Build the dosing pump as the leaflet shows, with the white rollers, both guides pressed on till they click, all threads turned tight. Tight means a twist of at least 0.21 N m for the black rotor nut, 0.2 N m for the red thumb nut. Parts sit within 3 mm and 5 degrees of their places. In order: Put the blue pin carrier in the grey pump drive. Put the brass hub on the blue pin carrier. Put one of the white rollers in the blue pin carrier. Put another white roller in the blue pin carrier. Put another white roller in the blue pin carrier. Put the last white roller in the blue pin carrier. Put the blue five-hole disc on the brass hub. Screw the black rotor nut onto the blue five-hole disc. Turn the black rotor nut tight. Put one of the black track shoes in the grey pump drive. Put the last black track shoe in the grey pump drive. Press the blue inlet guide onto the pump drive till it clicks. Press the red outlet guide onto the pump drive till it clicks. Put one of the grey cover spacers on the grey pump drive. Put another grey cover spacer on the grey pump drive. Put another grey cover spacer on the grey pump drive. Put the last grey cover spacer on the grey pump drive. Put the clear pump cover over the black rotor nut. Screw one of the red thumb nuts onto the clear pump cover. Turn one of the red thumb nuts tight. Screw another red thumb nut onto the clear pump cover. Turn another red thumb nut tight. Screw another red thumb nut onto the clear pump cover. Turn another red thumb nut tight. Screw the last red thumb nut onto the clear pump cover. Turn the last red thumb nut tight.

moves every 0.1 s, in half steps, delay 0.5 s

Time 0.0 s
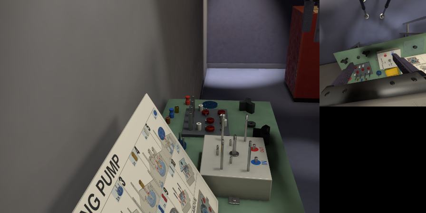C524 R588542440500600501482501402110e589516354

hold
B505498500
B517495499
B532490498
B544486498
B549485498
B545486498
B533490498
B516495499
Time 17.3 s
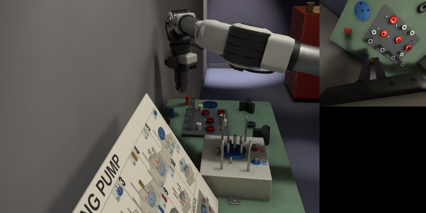C524 R514596504500600500566501425014e545543421

R534472395499476498500e530484398
R534472395500478500500e531504400
R532474398500478500500e538504403
R532476396499478498500
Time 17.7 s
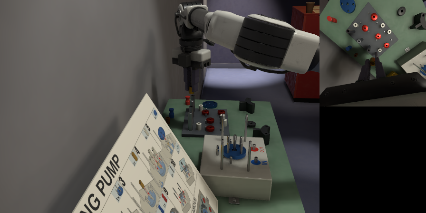C524 R521590482500600500578500437014e546535398

R534482395499478498500
R536492395498476501500
R536504395498476499500
R530522407499478498500
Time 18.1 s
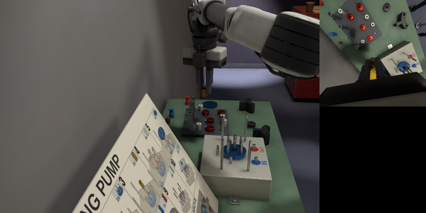C524 R528584460500600500587500451014e553532376

R525544425500482500500
R518550445500484500500
R514542461499488498500
R508526477500492500500
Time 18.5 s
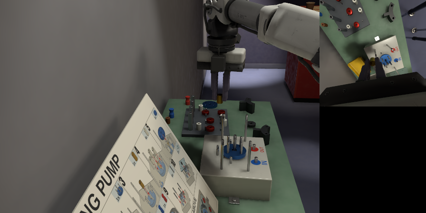C524 R535581438500600500594500467014e565530355

hold
R499502498500500500500
hold
hold
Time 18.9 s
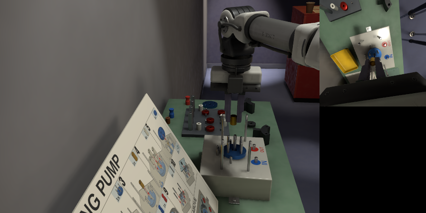C524 R540590423500600500598500479014e576534341

R500502500
R499504498
R499506498
R499508498
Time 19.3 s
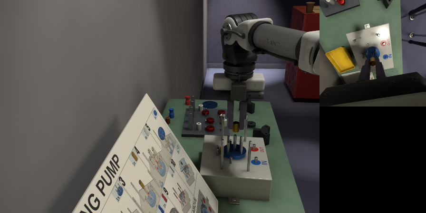C524 R541592421500600500598500482014e579536338

R500508500
R500508500
R500506500
R500506500
R500506500
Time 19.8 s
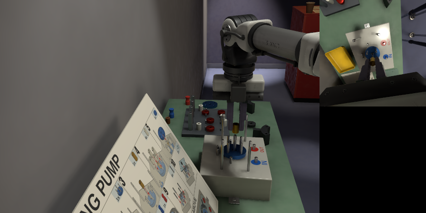C524 R541593421500600500598500481014e579536338

hold
hold
hold
R501514502502500499500
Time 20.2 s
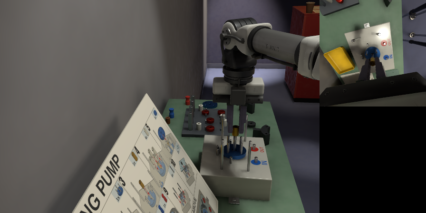C524 R541594420500600500598500481014e578537338

R501528502
R501536502
R501534502
R501528502
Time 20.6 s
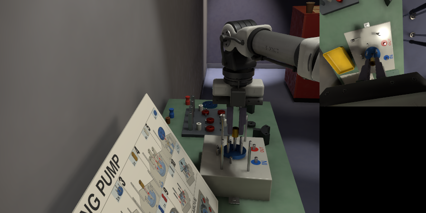C524 R540595420500600499598500481014e578537338

R501520502
hold
hold
hold
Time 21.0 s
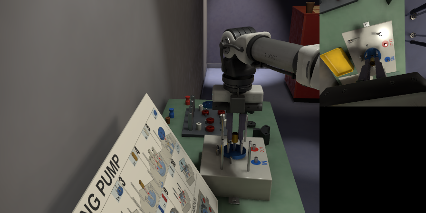C524 R540600420500600500598500482014e578540338

R503500503500500500510
R501500504500500500507
hold
hold
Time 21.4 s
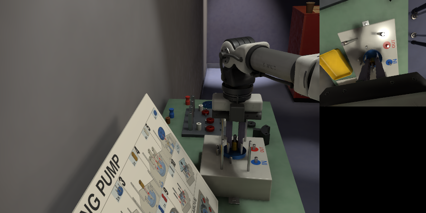C524 R540604420500600500598500481014e577542337

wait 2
R499490498
R499470498
R500452500500500500504
R501442502500498500500
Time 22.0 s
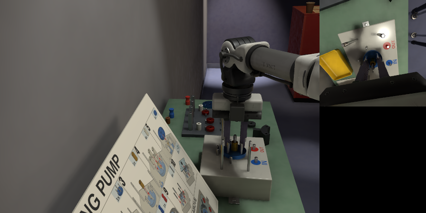C524 R540604421500600500598500481024e577542338

R502438514500494500500
R502438539500488500500
R503448565500484500500
R507466585500484500500e445480563
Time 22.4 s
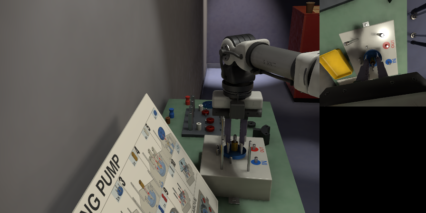C524 R540602421500600500598500481021e577540338

R507484595500482500500e433502572
R508500597500482500500e435500580
R509518595500482500500
R508538589500482500500
